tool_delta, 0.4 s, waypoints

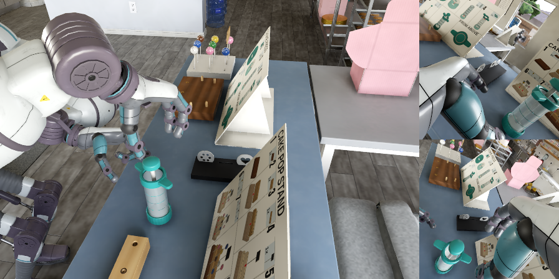R -109 380 505, 0 100 4, 64 -3 77, 70, tips 21 13 153, 34 103 154, 9 103 154. L -223 585 649, 58 47 -67, -76 0 -65, 56, tips 21 -6 153, 21 -110 155, 9 -54 93. Base. Camera 667, -1 61 80, 100 1 0

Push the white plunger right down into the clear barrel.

done
